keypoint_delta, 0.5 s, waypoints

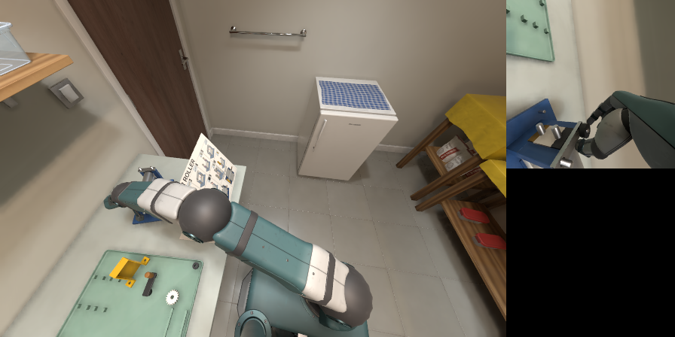R -519 645 318, -12 84 53, -97 1 -24, 19, tips 15 23 125, 15 70 126, 6 43 74. Base. Camera 803, 0 80 60, 100 0 0

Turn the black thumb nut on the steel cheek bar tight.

R500500500482500496518500505t501512499i501490499m500500500 B500500500
